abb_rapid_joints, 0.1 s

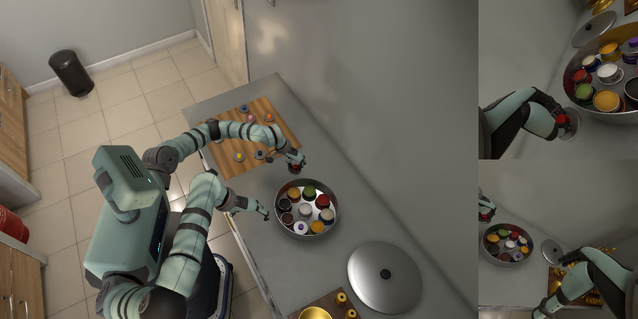R joints 144 46 -88 109 -110 97 -117, 404 21 367, 0 -1 -100, 100 0 0, 81, tips 13 -10 103, 18 89 104, 3 90 105. L joints 37 61 -12 101 82 -92 48, 555 356 112, -1 0 -100, -99 11 1, 14, tips 13 -26 104, 18 -52 105, 3 -52 106. Torso joints 228. Base. Camera 489 -365 1232, -12 55 -82, 99 8 -9
T_ROB_R: MoveAbsJ [143.6,45.8,-88.3,108.6,-110.1,97.3,-117.2], vmax, fine, tool0;
T_ROB_R: g_MoveTo 80.6;
T_ROB_R: Set_thumb [12.6,-10.3,103.3];
T_ROB_R: Set_index [17.8,89.0,104.3];
T_ROB_R: Set_middle [3.4,89.6,105.3];
T_ROB_L: MoveAbsJ [37.2,60.5,-11.9,101.0,82.4,-92.0,48.0], vmax, fine, tool0;
T_ROB_L: g_MoveTo 13.6;
T_ROB_L: Set_thumb [13.2,-26.2,104.3];
T_ROB_L: Set_index [17.5,-52.4,105.3];
T_ROB_L: Set_middle [3.5,-52.4,105.6];
Set_torso [228.4];
Set_base [0.0,0.0,0.0];

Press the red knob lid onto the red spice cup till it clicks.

T_ROB_R: MoveAbsJ [143.6,45.8,-88.2,108.6,-110.0,97.3,-117.2], vmax, fine, tool0;
T_ROB_L: MoveAbsJ [46.0,53.9,-17.4,93.6,79.1,-91.6,45.3], vmax, fine, tool0;
T_ROB_L: g_MoveTo 0.0;
T_ROB_L: Set_thumb [14.0,-38.4,100.5];
T_ROB_L: Set_index [17.1,-45.0,102.9];
T_ROB_L: Set_middle [3.9,-47.1,103.6];
Set_base [0.0,0.2,0.0];
